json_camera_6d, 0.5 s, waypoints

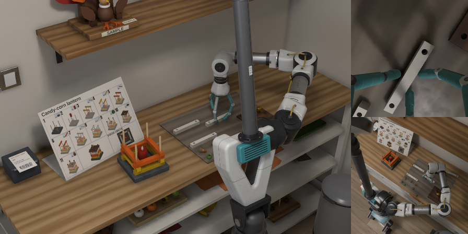R 203 6 2548, 1 82 57, 59 45 -67, 34, tips 0 -23 200, 20 12 199, -20 12 199. Base. Camera 1482, 0 -82 -57
{"arm": {"position": [0.203, 0.006, 2.548], "rotation": [0.805, -0.340, 0.487, 0.594, 0.453, -0.665], "gripper": 0.034, "thumb": [0.000, -0.023, 0.200], "index": [0.020, 0.012, 0.199], "middle": [-0.020, 0.012, 0.199]}, "base": [0.000, 0.000, 0.000]}

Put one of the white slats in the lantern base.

{"arm": {"position": [0.203, 0.008, 2.549], "rotation": [0.804, -0.339, 0.488, 0.594, 0.454, -0.664], "gripper": 0.017, "thumb": [0.000, -0.018, 0.200], "index": [0.011, 0.007, 0.199], "middle": [-0.011, 0.007, 0.199]}, "base": [0.000, 0.000, 0.000]}
